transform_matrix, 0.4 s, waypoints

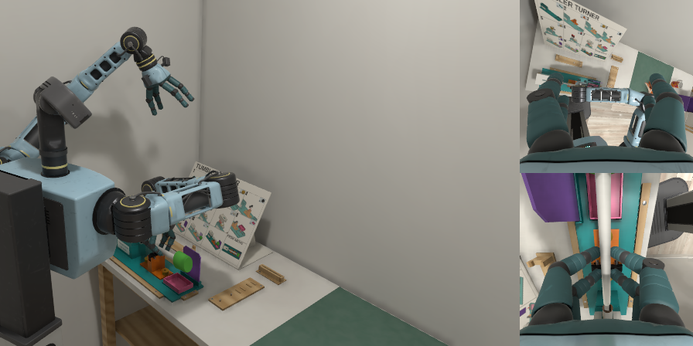R 391 -67 878, -3 -10 -99, -95 32 -1, 9, tips 19 -14 129, 19 12 129, -19 12 130, -19 -13 130. L 455 -68 1367, 35 -36 -87, -7 -93 36, 112, tips 19 66 131, 19 -66 131, -19 -66 131, -19 66 131. Base. Camera -724 -929 1697, 85 39 -35, 44 -90 7
right matrix: -0.320 -0.947 -0.027 0.391 -0.942 0.321 -0.098 -0.067 0.102 -0.006 -0.995 0.878; gripper: 0.009; thumb: 0.019 -0.014 0.129; index: 0.019 0.012 0.129; middle: -0.019 0.012 0.130; ring: -0.019 -0.013 0.130
left matrix: 0.934 -0.067 0.352 0.455 0.067 -0.932 -0.355 -0.068 0.352 0.356 -0.866 1.367; gripper: 0.112; thumb: 0.019 0.066 0.131; index: 0.019 -0.066 0.131; middle: -0.019 -0.066 0.131; ring: -0.019 0.066 0.131
base: 0.000 0.000 0.000

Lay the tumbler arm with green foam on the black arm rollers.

right matrix: -0.322 -0.946 -0.026 0.394 -0.941 0.323 -0.098 -0.058 0.101 -0.007 -0.995 0.879; gripper: 0.000; thumb: 0.019 -0.008 0.127; index: 0.019 0.003 0.125; middle: -0.019 0.001 0.125; ring: -0.019 0.000 0.124
left matrix: 0.934 -0.066 0.351 0.455 0.068 -0.932 -0.356 -0.068 0.351 0.356 -0.866 1.367
base: 0.000 0.000 0.001
